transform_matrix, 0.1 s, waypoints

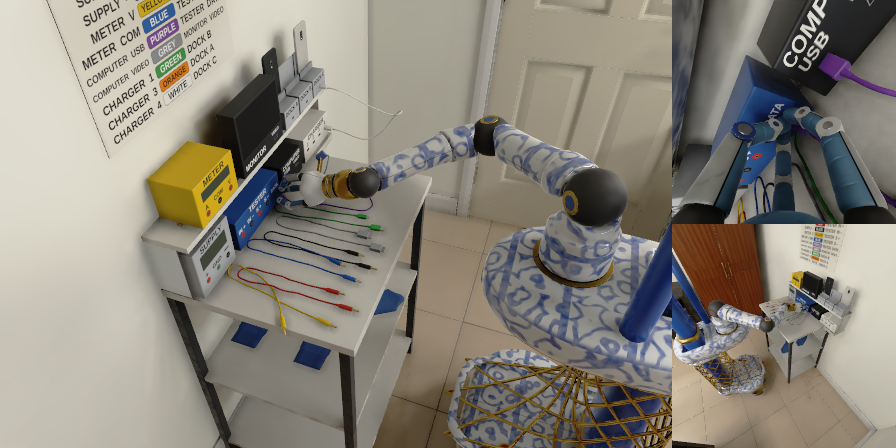R 775 -39 863, 93 1 -36, -36 -2 -93, 0, tips 0 0 143, 11 1 147, -8 4 146. Base. Camera 180 912 1749, 31 -67 -67, -92 -38 -4
matrix: 0.016 -0.360 0.933 0.775 -1.000 -0.020 0.009 -0.039 0.016 -0.933 -0.360 0.863; gripper: 0.000; thumb: 0.000 0.000 0.143; index: 0.011 0.001 0.147; middle: -0.008 0.004 0.146
base: 0.000 0.000 0.000

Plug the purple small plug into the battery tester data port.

matrix: 0.013 -0.354 0.935 0.769 -1.000 -0.013 0.009 -0.040 0.009 -0.935 -0.354 0.863; gripper: 0.002; thumb: 0.000 -0.003 0.143; index: 0.014 0.003 0.146; middle: -0.010 0.005 0.146
